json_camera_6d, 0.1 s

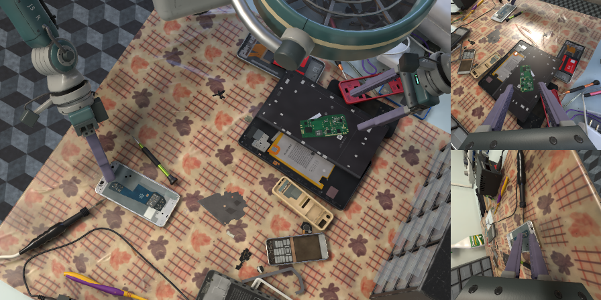R -214 41 1052, 30 85 42, -32 -33 89, 13. L 247 -75 1049, -64 31 70, -14 -95 29, 55. Camera 1056, 6 -30 -95
{"right": {"position": [-0.214, 0.041, 1.052], "rotation": [-0.899, 0.402, -0.177, -0.321, -0.328, 0.888], "gripper": 0.013}, "left": {"position": [0.247, -0.075, 1.049], "rotation": [-0.752, -0.087, -0.653, -0.139, -0.948, 0.286], "gripper": 0.055}}

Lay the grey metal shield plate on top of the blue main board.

{"right": {"position": [-0.216, 0.037, 1.054], "rotation": [-0.898, 0.403, -0.177, -0.322, -0.328, 0.888], "gripper": 0.013}, "left": {"position": [0.247, -0.075, 1.048], "rotation": [-0.752, -0.086, -0.653, -0.139, -0.948, 0.286], "gripper": 0.055}}
